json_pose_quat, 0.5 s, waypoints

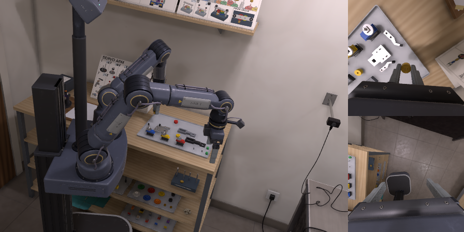R 528 -189 359, 0 0 -100, 0 -100 0, 110. L 306 518 89, 0 0 -100, -44 90 0, 26. Base. Camera 272 -1218 1136, 7 85 -52, 99 -1 13
{"right": {"position": [0.528, -0.189, 0.359], "rotation": [0.001, 1.000, -0.001, -0.001], "gripper": 0.110}, "left": {"position": [0.306, 0.518, 0.089], "rotation": [0.001, -0.226, 0.974, 0.000], "gripper": 0.026}, "base": [0.000, 0.000, 0.000]}

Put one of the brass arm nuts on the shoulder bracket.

{"right": {"rotation": [0.000, 1.000, -0.001, 0.000]}, "left": {"position": [0.111, 0.545, 0.112], "rotation": [0.000, -0.445, 0.896, 0.001], "gripper": 0.014}}
